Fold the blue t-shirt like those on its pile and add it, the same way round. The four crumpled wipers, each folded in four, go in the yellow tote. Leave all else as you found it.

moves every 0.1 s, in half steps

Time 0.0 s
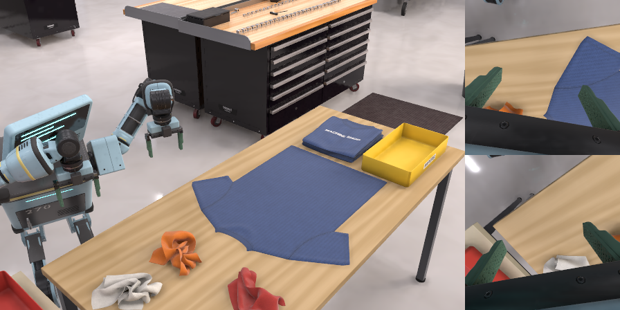C531 R367737575501600500589499546110e297708554 L430733645501600500589499545110e408701715

hold
R500496500 L500496500
R499488502e504500498 L499488502e511498502
R500476503e507494498 L499476502e519492503
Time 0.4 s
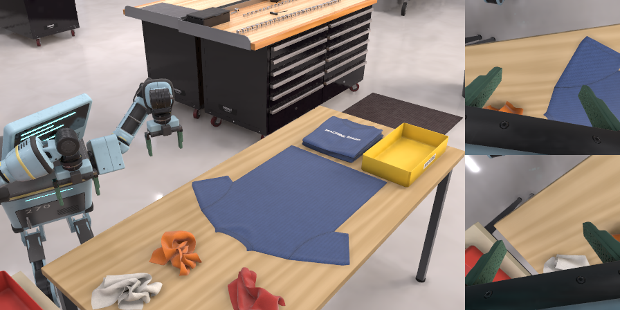C531 R366735575501600500589499546110e297708554 L429730645501600500589499545110e409700715

R500466503e507482501 L500468503e517480505
R500456500498500499500e505474504 L500458500e514470502
R500448500e505468507 L500448500498500499500e511464499
R500448500e505466510 L500448500e508462499
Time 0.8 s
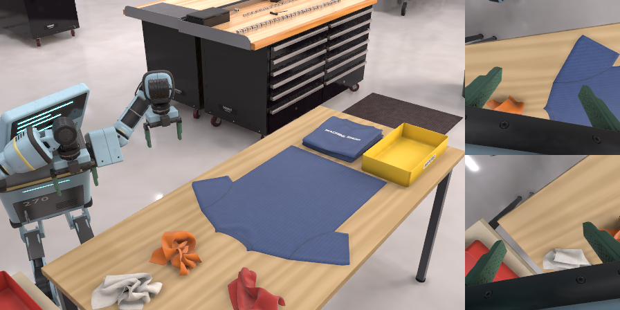C531 R366725576502600499589499546110e298703555 L429720645501600500589499545110e412695715

R500454500e503466508 L500456500e507464501
R500460500e502466507 L500460500e508464499
R500460500e502464507 L500458500e506462500
R500458500e502464507 L500458500e504462498
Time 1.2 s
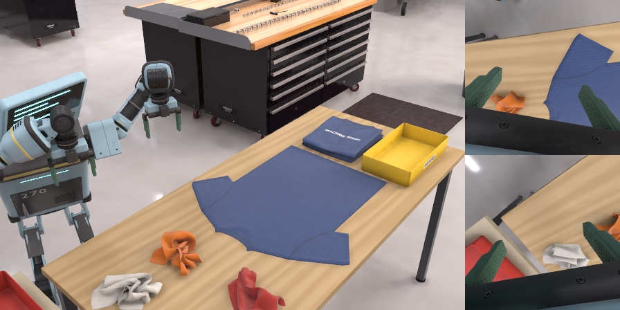C531 R366716576502600499589499546110e299695557 L429711645501600500589499545110e413686715

R500460500e502466507 L500460500e506464500
R500460500e502464507 L500460500e504464501
R500460500e500464506 L500462500e503462500
R500460500e500464506 L500460500e503462500
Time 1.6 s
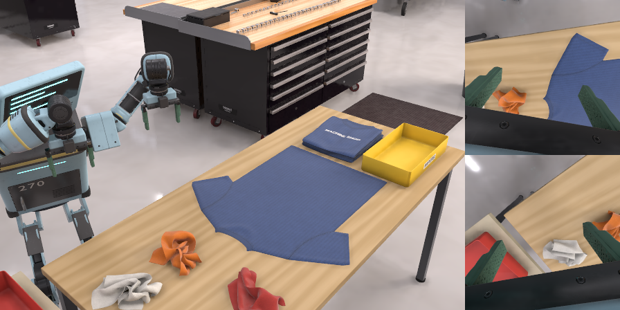C531 R366707576501600499589499546110e299688558 L429703645501600500589499545110e414678715

R500458500e501462508 L500458500e503462500
R500458500e501462508 L500458500e503462500
R500460500e500464506 L500460500e503464500
R500462500e500464506 L500462500e504464501
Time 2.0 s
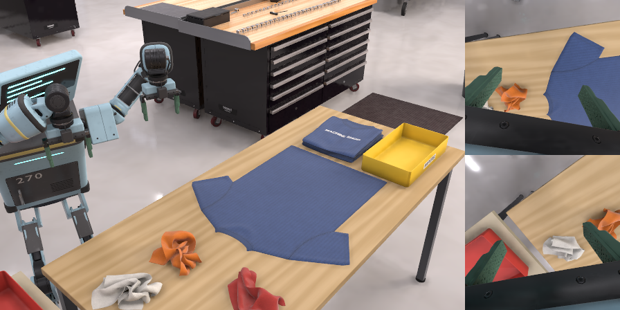C531 R366698576502600499589499546110e299680560 L429693645501600500589499545110e415670715

R500460500e501462508 L500460500e504462501
R500460500e501462508 L500458500e503460500
R500462500e501464508 L500462500e503460500
R501466498e500468506 L501466498e507464501
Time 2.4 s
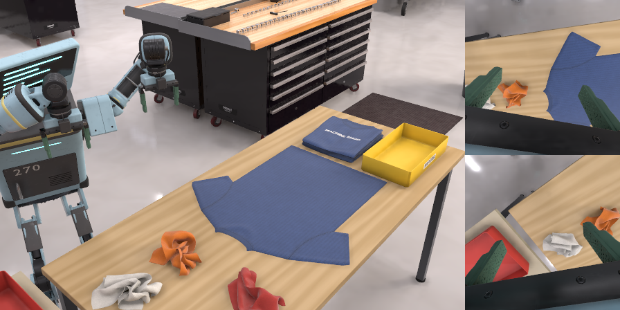C531 R366689576501600499589499546110e299672561 L429685645501600500589499545110e415662715

R501474498e499470502 L501474498e509466502
R501488498502500501500e498482499 L501486498502500501500e510478501
R501498496 L501498498
hold
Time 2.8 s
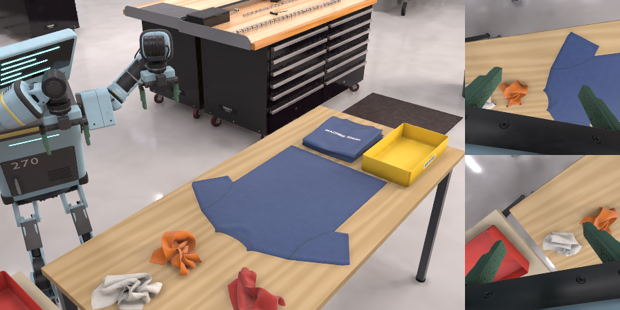C531 R367688575501600500589499546110e299668561 L430683645501600501589499545110e417657715

R500498500
hold
hold
R482496487498496499500e478492486 L512486511498484496500e481488510
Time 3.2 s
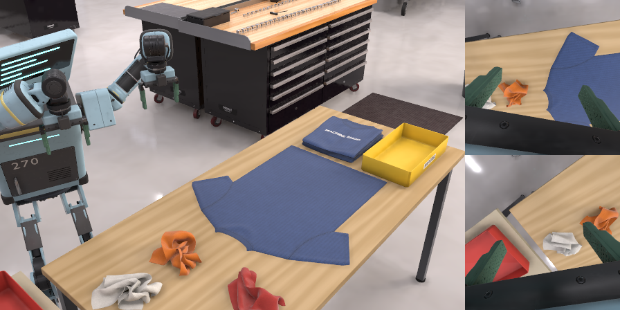C531 R366687575501600500589499546110e299668561 L430683645501600500589499546110e417657715

R462494474498492499500e454484473 L524474524497470492500e462476519
R451492468498492499500e444480470 L526466531495466490500e460478521
R453492469498492499500e445478475 L526468531495466490500
R456494469498490499500e442478478 L530470532495466490500
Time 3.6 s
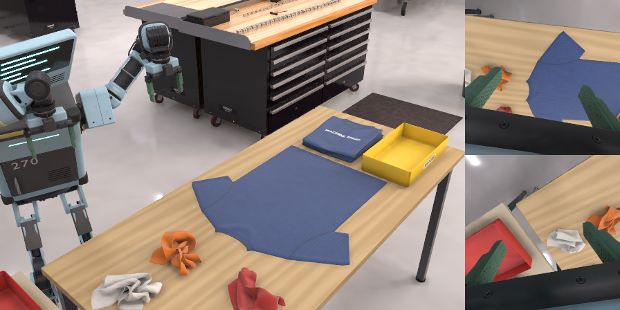C531 R356686568502600498585499552110e288664556 L436676651508600497574496567110e410653719

R456492469498490499500e444478482 L530470532496466489500
R454492467498490499500e444480485 L529470531496464489500
R453490469498492499500e445478489 L529468531496464489500
R454494467499492502500e447480491 L529468531495466490500
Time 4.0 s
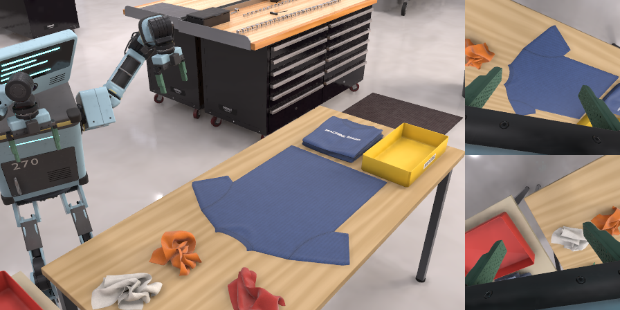C531 R346684562503600497582499558110e276660553 L442669658516599497553493584110e405651721

R457494470497490500500e448484492 L528470532495466490500
R457494470498490499500e448492489 L530472532496464489500
R454494467498492499500e452502487 L529470531496466489500e489494501
R454492467498492499500 L528468532496466489500e492494501
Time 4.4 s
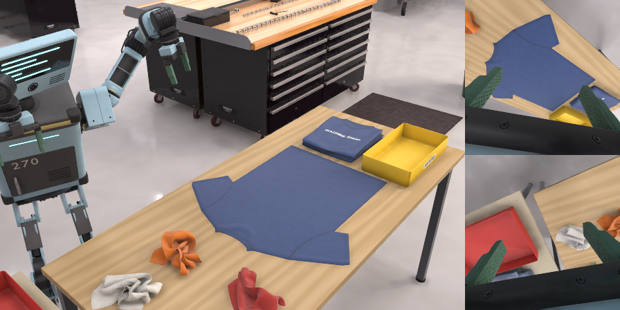C531 R337683555504600496577499563110e265658550 L449663664524597499530494595110e402649722

R456492469498490499500 L528470532495466490500
R456492469498490499500 L529470534495466490500
R456494469497492500500 L529470534496464489500
R456494469497492500500 L528470532496464489500
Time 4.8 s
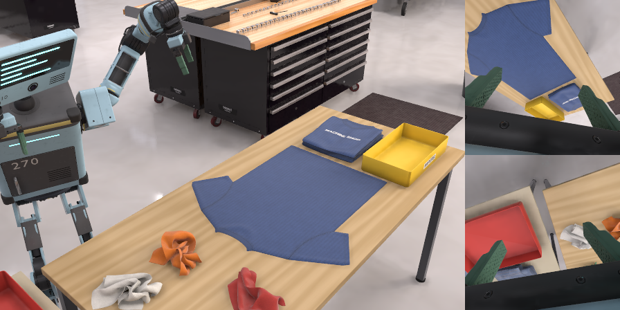C531 R327682549506600494573500569110e255660548 L455656672531595503503496600110e399647722

R456494469500490500500 L528470532496466489500
R456492469498490499500 L528470532495466490500
R459494471498492499500 L526472531497468492500
R473496482e473500500 L517482520498480493500
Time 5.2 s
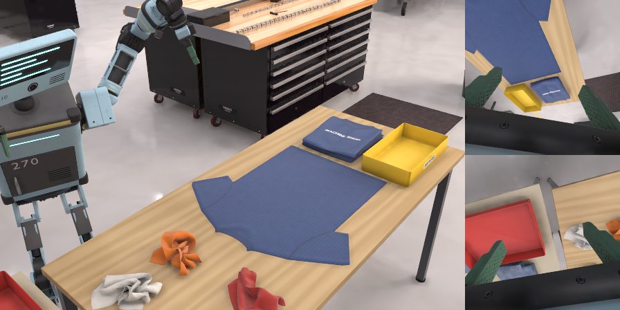C531 R318681543507600494568499573110e247663546 L460650678536593507480500598110e397643719

Re489496504 L508494507500492497500
R500498500 L502500501
hold
hold
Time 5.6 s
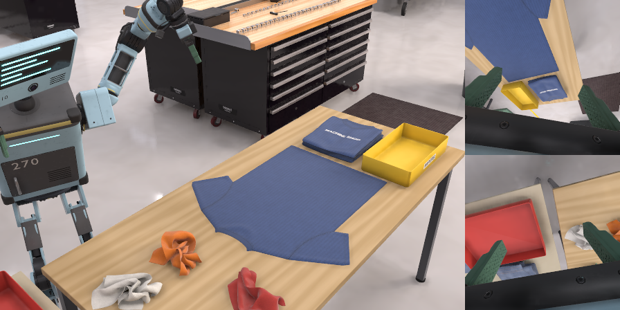C531 R317680542507600494568500573110e245662546 L461650678537593508478500598110e396643719

B500501500
B499503501
B498505502
B498507502
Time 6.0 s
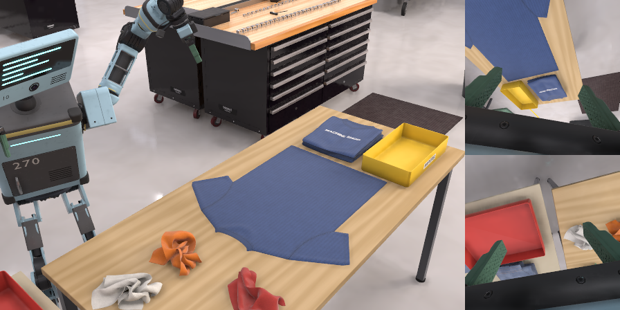C531 R319680543507600494568500573110e247662547 L462650680537593508478500598110e397643720

B498509502
B497511503
B496513504
B495516505
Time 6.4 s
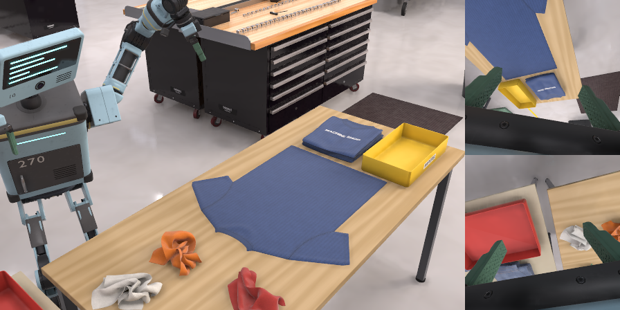C531 R324680547507600494567500574110e251662550 L465650685537593509477500597110e400643724

B495518505
B494519505
B494520506
B493522507
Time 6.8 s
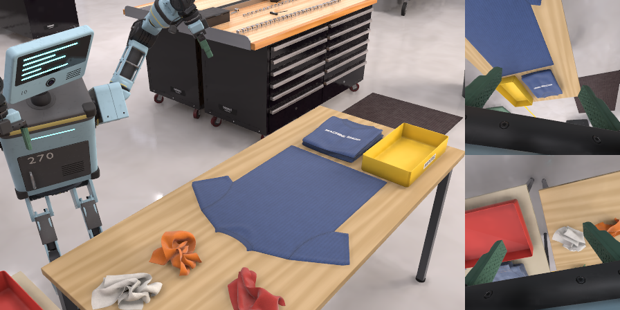C531 R332680554507600494566500575110e259662555 L471650694536593509475500597110e405643731

B493524507
B492526508
B492528508
B491530509
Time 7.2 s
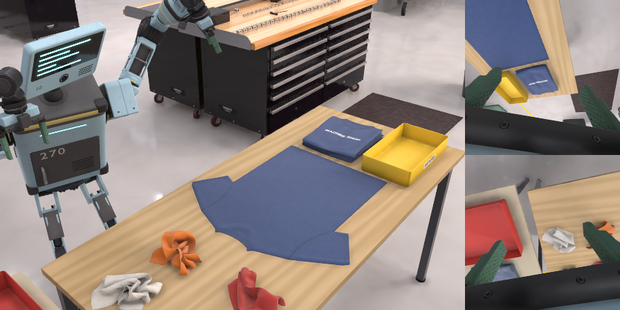C531 R343680563507600495564500577110e270662562 L479650706536593510473500596110e412643742

B491531509
B490532509
B490533509
B490534510
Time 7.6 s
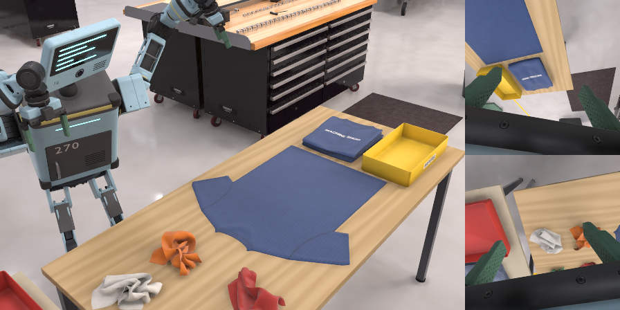C531 R356680574507600495562500578110e283662571 L488650722536593511470500595110e420643755

B489535511
B489536511
B489537511
B489538511
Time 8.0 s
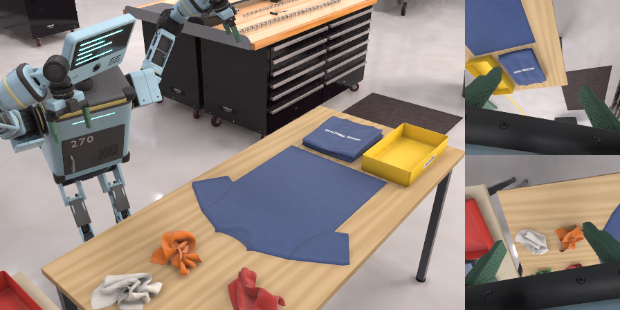C531 R371680588507600495559500581110e297662582 L498650739536593512467500594110e428643770

B488540511
B488540511
B488540512
B487540512
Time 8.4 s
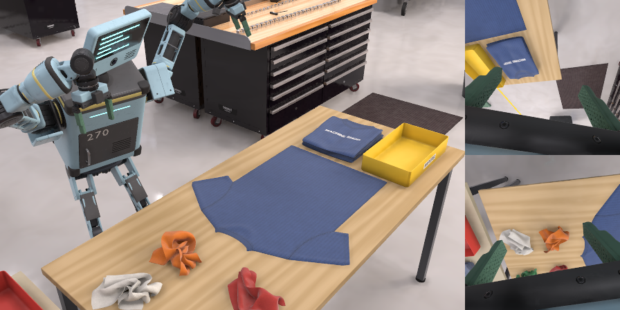C531 R386680603507600495556500583110e313662594 L508650759535593513464500593110e437643787

B487540512
B488541512
B488541512
B488541512
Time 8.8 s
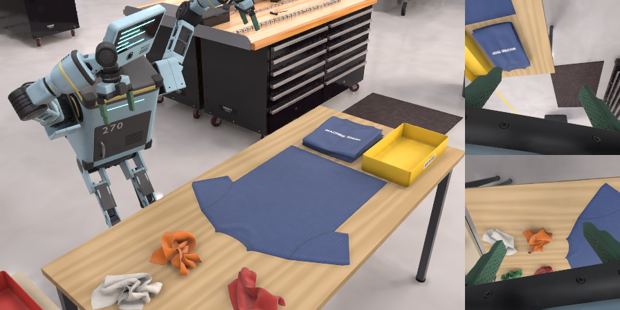C531 R401680619508600496553500585110e328662608 L517650779534593515461500592110e445643805

R500500500 B487541512
B487541512
B488540512
B488540512
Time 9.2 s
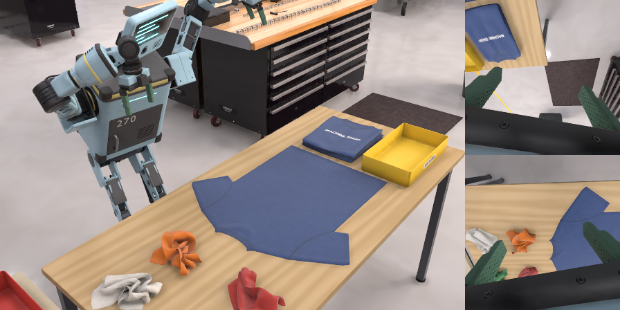C531 R416680636508600496550500586110e343662622 L526650800534593516457500590110e453643823

L501500498 B488539511
B488539511
B489538511
B489537511
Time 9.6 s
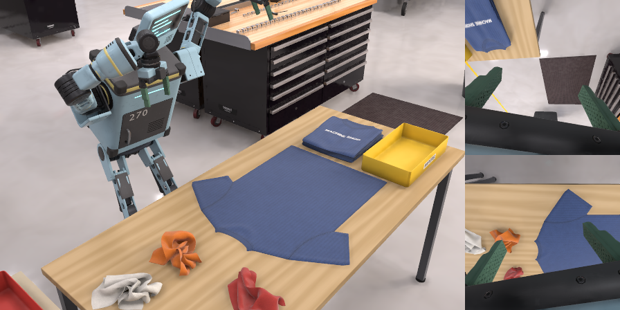C531 R429680652508600496547500588110e357662636 L533650820533593517454500589110e460643840

B489536511
B489535510
B490534510
B490533510
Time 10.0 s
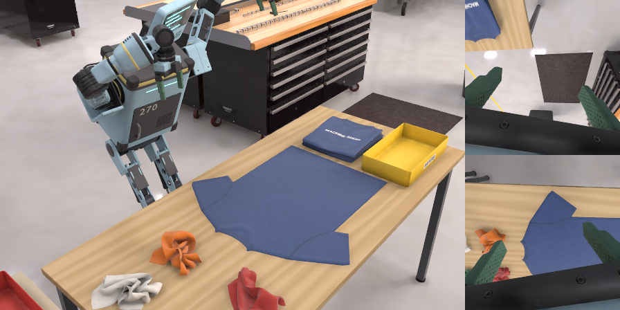C531 R440680667508600496545500589110e369662649 L539650838533593518452500587110e466643856

B491531509
B491530508
B491529508
B492527508
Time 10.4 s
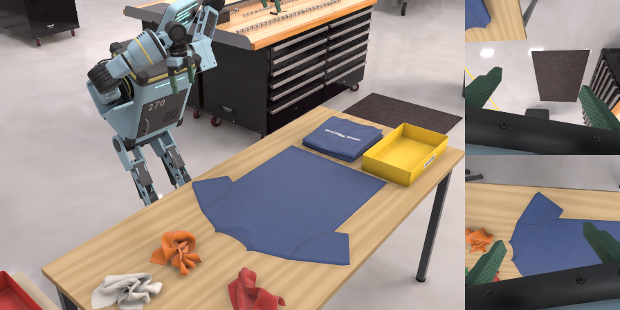C531 R449680680508600497542500591110e379662660 L544650853532593519449500586110e470643870

B493525508
B493524507
B493522507
B494520506
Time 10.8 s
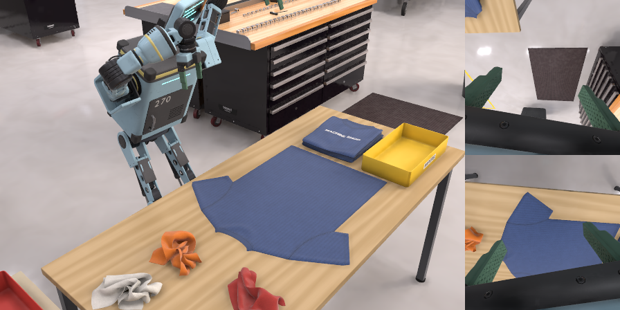C531 R457680690508600497540500591110e387662669 L548650866532593519447500585110e473643882

B494518505
B495517505
B496515504
B497513504
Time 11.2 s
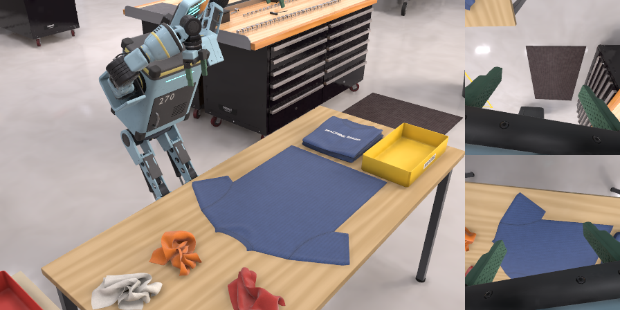C531 R461680698508600497539500592110e392662676 L550650874532593520446500584110e475643889

B497511503
B497508503
B498506502
B499504501
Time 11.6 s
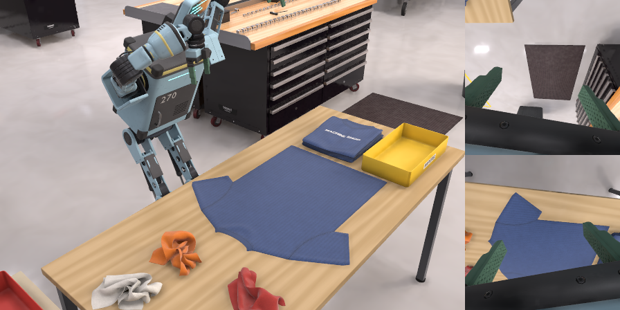C531 R463680701508600497539500592110e395662679 L551650878532593520446500584110e476643894

B499503500
hold
hold
hold
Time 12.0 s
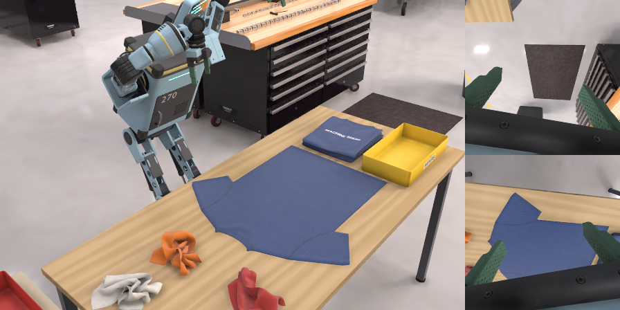C531 R464680702508600497539500592110e395662680 L551650879532593520446500584110e477643894

hold
hold
hold
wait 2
R498510496500502500500 L506512484500508500500
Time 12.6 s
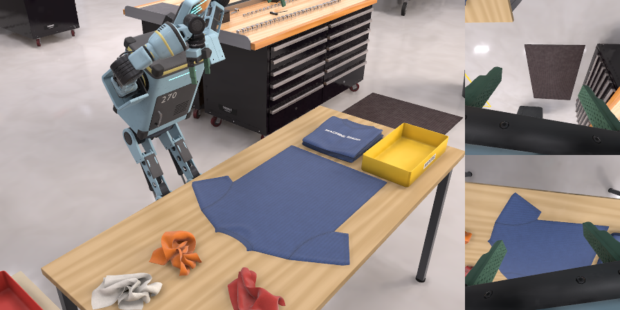C531 R464680702508600497539500592110e395662680 L551650879532593520446500584110e477643894

R495524490502504501500 L513528467500516503500
R495538485502506501500 L521546446500524506500
R493546481502508501500 L525558432500532506500
R490550481500510503500e475514486 L528564426499536507500
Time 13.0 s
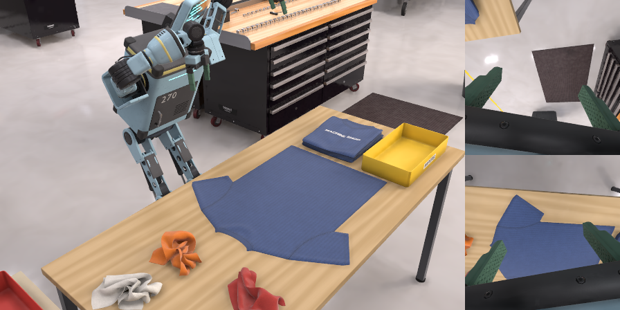C531 R463688699507600497543499590110e393666677 L555659868532594515461498592110e481646896

R490552481500510503500e471504490 L528562426499536507500
R490550481502508501500e475510489 L528562426499534507500
R490550481502508501500e481520486 L528562426500534506500
R492552479502510501500 L528564426500534506500
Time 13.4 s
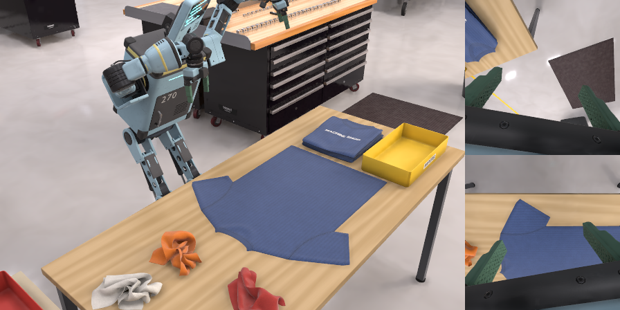C531 R460699694506600498549499587110e387669675 L561672852530595508486496599110e490649895

R492550479502510501500 L527562427499536507500
R490550481503510503500 L527564427499536507500
R490550481500508503500 L527564427499534507500
R490552481500508503500 L527562427500534506500
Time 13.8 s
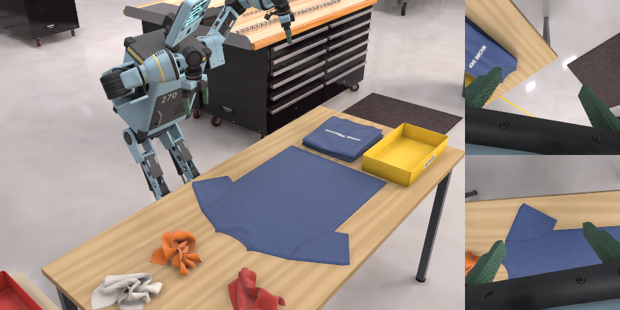C531 R458710690504600498555499584110e384675672 L566686836525597501512496599110e501652890

R492550479502510501500 L525562429500534506500
R492550479502510501500e484518491 L525562429499534507500
R490550481500510503500 L525562429499534507500
R490550481500508503500 L528562429499534507500
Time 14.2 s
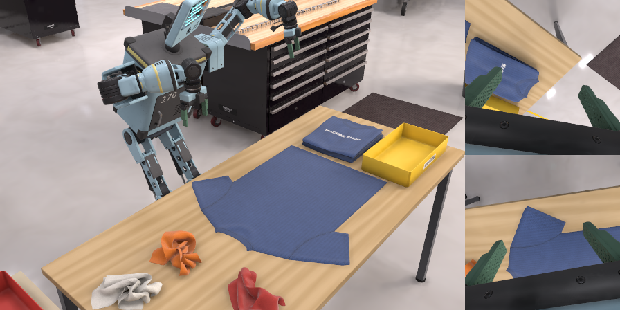C531 R456721686502600499561500579110e381679669 L572700821519598496538496593110e512654882

R490552481502508501500 L528562429500536506500
R492552479502510501500 L528562429499536504500
R492550482502510501500 L525560432499534504500
R493540486502508501500 L522550445499526504500
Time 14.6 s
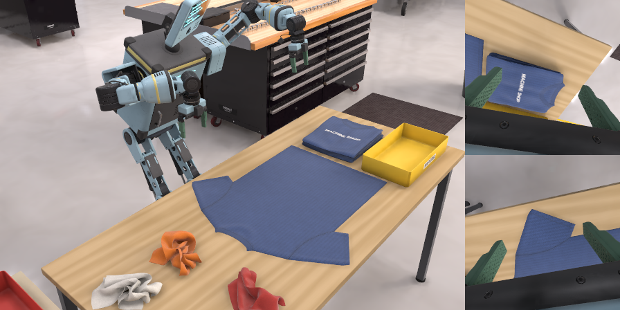C531 R454732682501600500566500575110e379685668 L577713805513599492561499579110e521658870

R495528488 L516534461499518504500
R497514495500502500500 L507516480499510502500
hold
hold
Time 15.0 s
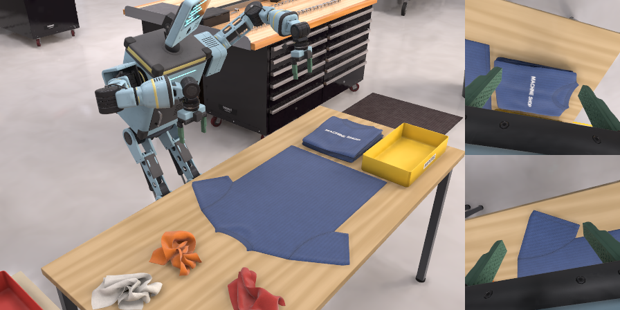C531 R454736680500600500568500574110e378687667 L579718799510599491568500574110e525659865

R500500500 L502500501500500500500
L500500500
hold
hold
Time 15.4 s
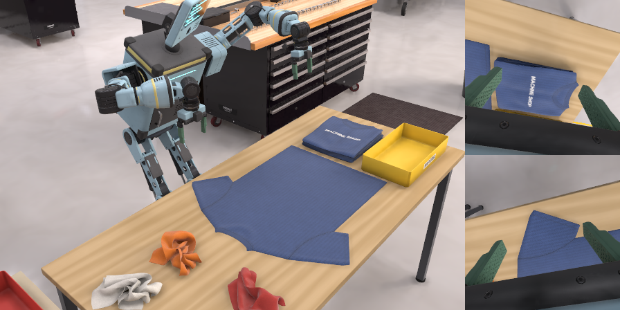C531 R454736680500600500568500574110e378687667 L579718799510599491568500574110e525659865

hold
L500498500
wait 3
L502500501
L502500504
L504498511498498499500
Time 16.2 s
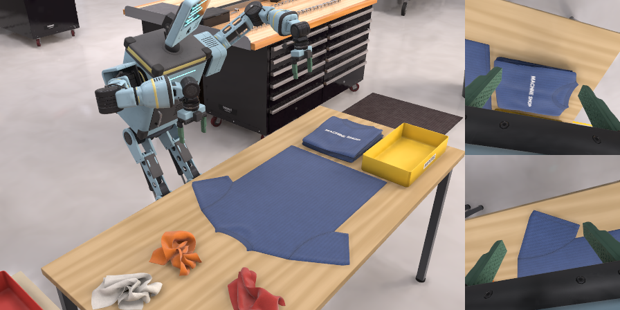C531 R454736680500600500568500574110e378687667 L579718800510599491568500574110e525659865

L508496518496496499500e492498515
L512494526496494499500
L513494533496494499500
L515494540494494498500
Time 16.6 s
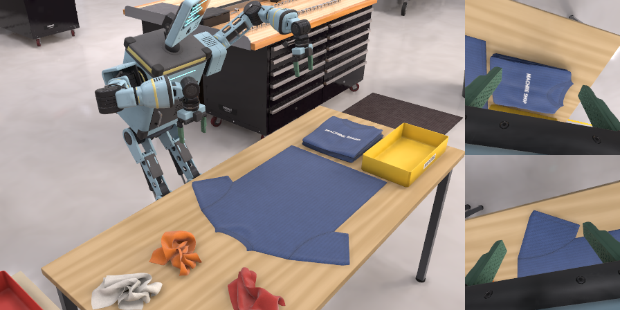C531 R454736680500600500568500574110e378687667 L581716805512599488565502576110e523660870

L517496547491492498500
L516498551490490496500e487518545
L516502554489490498500e486520546
L515504556489490498500
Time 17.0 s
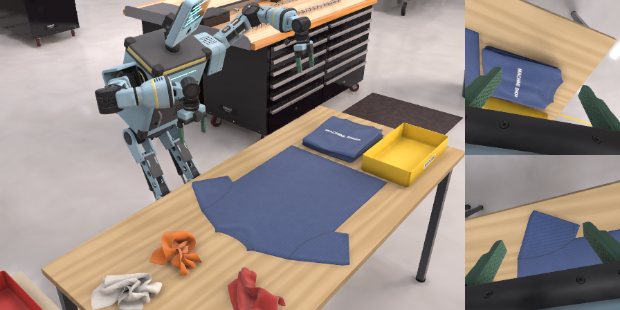C531 R454736680500600500568500574110e378687667 L585716816514597481560507580110e521664879

L515510556487490499500
L512518553486492501500
L510524549483492501500e489548549
L508532542483494501500
